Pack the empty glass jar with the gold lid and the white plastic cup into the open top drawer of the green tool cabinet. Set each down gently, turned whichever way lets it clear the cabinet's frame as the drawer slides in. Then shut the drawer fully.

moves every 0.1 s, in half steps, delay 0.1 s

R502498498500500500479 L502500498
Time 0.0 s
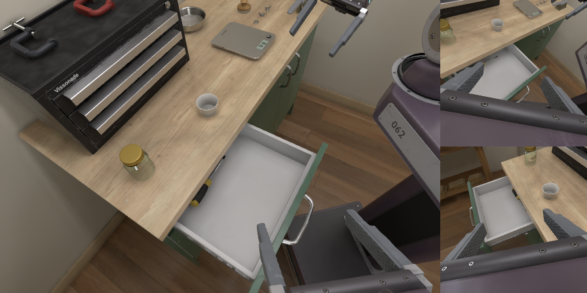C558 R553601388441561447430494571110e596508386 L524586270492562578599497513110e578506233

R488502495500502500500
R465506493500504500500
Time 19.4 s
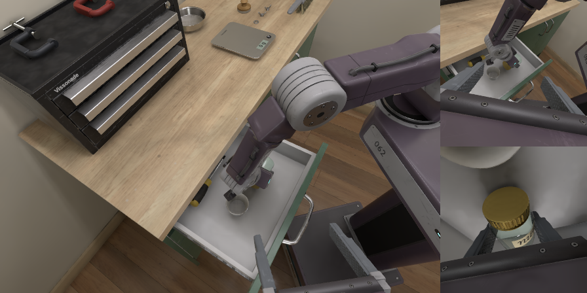C558 R523686341530582548416500554065e531573317 L524603270492562578599497513110e578522233

hold
hold
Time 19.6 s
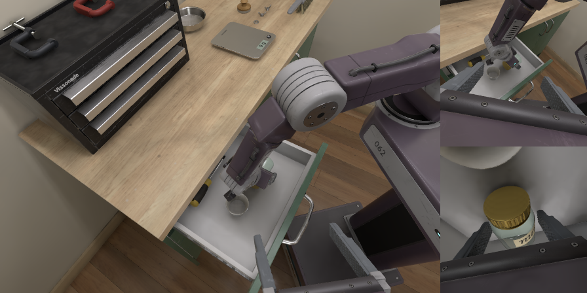C558 R523686340530582548416500554090e531573317 L524603270492562578599497513110e578522233

hold
hold
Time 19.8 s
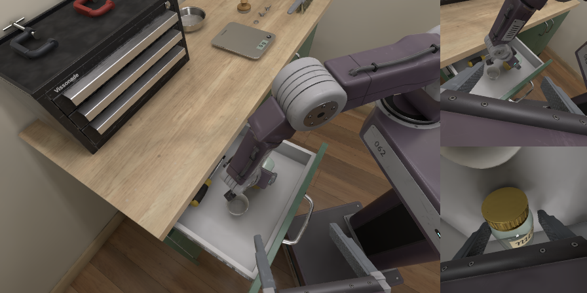C558 R523686340530583548416500554090e531573317 L524603270492562578599497513110e578522233

hold
hold
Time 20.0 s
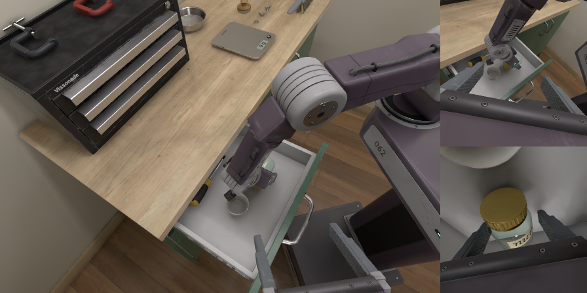C558 R523686340530583547416500554090e531573317 L524603270492562578599497513110e578522233

R500498502
hold
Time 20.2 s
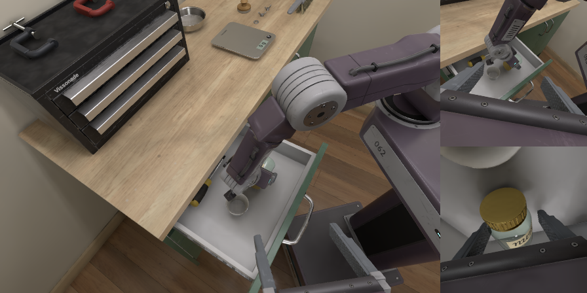C558 R523686340530583547416500554090e531573317 L524603270492562578599497513110e578522233

hold
hold
R502476500 L513520507500500500460
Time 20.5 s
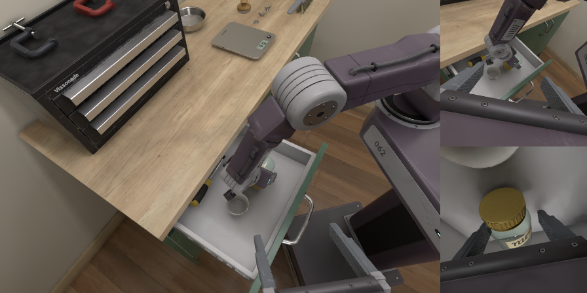C558 R523685341530583547416500554090e531573317 L524603270492562578599497513110e578522233

R502452502 L525544514500498500460
R502426502 L538566523500496502460
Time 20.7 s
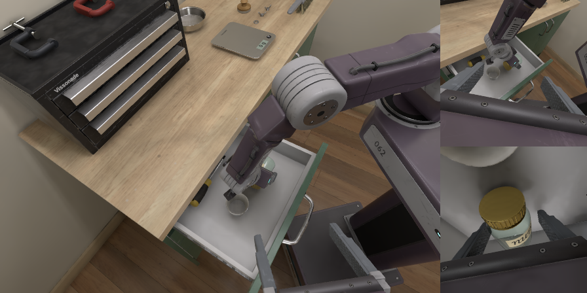C558 R523685341530583547416500554090e531571317 L524604270492562578599497513110e578522233

R502410502496502502520 L545582528500496502460
R502402502491502507500 L549590532500494502460
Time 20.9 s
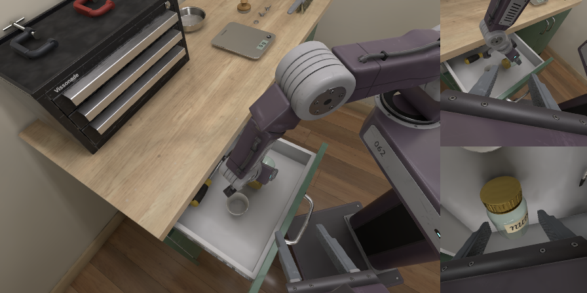C558 R523676341530583547416500554090e532564318 L528612273490562578599497514059e577523233

R504404504485502513500 L549594532500492502470
R505414508479504518500 L549596532500490500500
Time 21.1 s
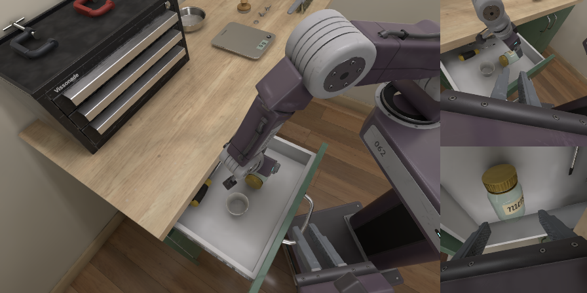C558 R523669341529584545416500554092e535553320 L532619275489561578599498515019e573526233

R505424508474504520500 L549596532500490500500
R507432509474504522500 L547596532498492502500
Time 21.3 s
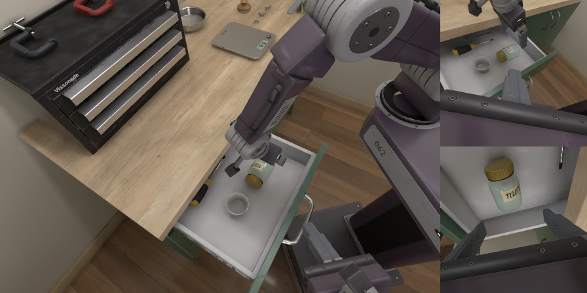C558 R523657341522590537417498555110e540541324 L538632280485560578598498520000e568531232

R509436513474504522500 L545596532498492502500
R511440517474504522500 L543596533498492502500
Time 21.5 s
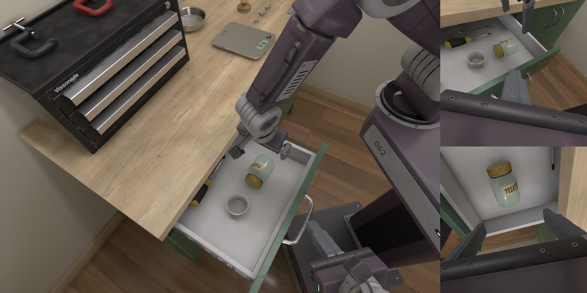C558 R524649342514595527417496556110e547530330 L543643283483560578597498523000e562539232

R512444519474502522500 L539596533500492502500
R514450521477502518500 L527588530498492502500
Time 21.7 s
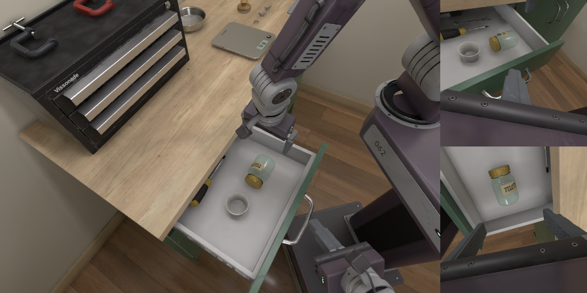C558 R525643344506598517419495558110e555522335 L548653287480560577597499526000e556549233

R514458519481502516500 L514578527498494502500
R511470515485502511500 L500558524
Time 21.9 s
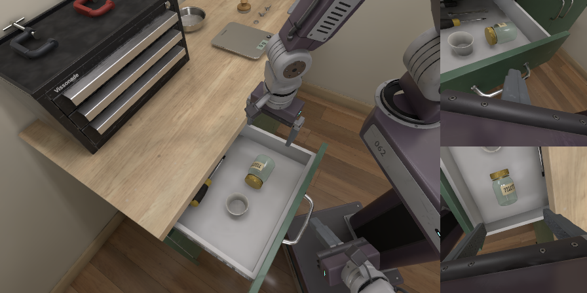C558 R526639346500599510419494558110e563517340 L550661290478560577596499528000e551561235

R509480511489502509500 L490540519
R504490506 L491520509
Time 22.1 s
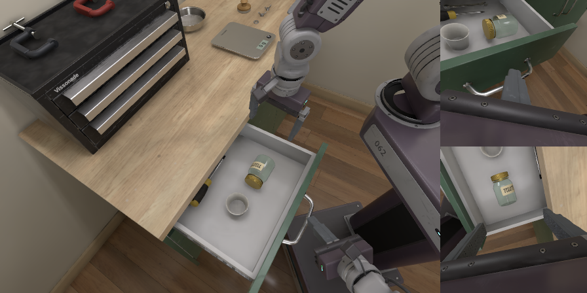C558 R527634348494600502420493560110e569514342 L551670293477560577596500529000e549569239

R502496502
hold
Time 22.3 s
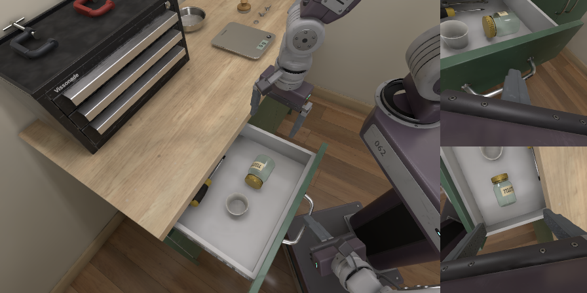C558 R528633349491600500421493561110e571513343 L550673295477560577596500529000e548571240

hold
hold
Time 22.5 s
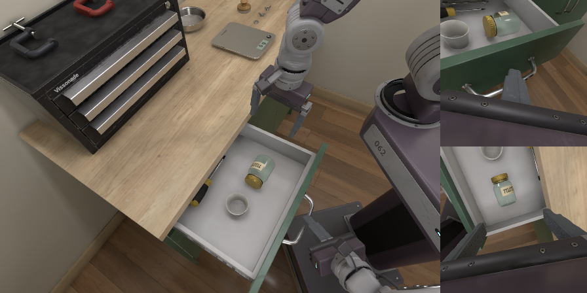C558 R528633349492600500421493560110e570513343 L550673295477560576596500530000e548571241

hold
hold
L504496500
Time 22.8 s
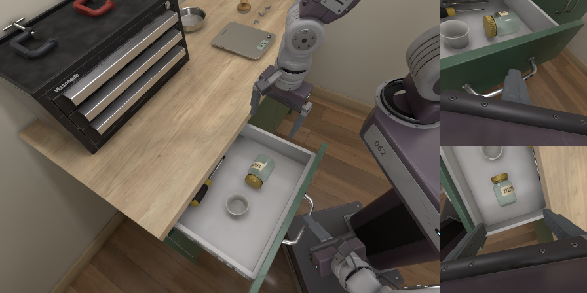C558 R528633349492600500421493560110e570513343 L550673295476560576596500530000e548571241

hold
L502498500
